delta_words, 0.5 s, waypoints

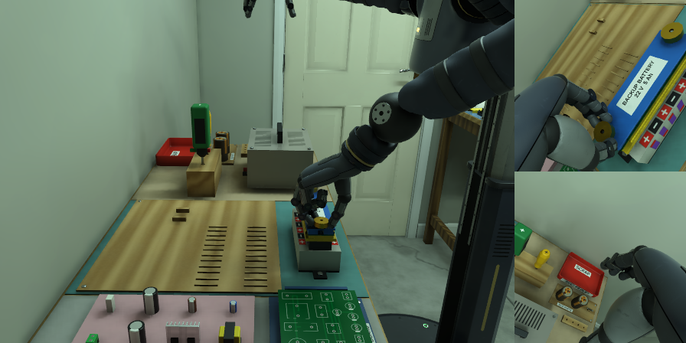R 35 -7 1182, 0 100 0, -100 0 6, 96, tips 15 -12 123, 21 106 124, 4 106 125, -13 107 122, -28 104 102. L 115 332 651, 1 100 1, 89 0 -45, 18, tips 17 -29 124, 24 -61 126, 6 -64 125, -10 -40 59, -21 -40 53. Base. Camera 430, 0 35 94, 100 -1 0

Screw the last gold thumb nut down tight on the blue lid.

R right 0 L right 0 cw 20 close 15t499487496i499507498m500505499r499498497l500499498 B500500500
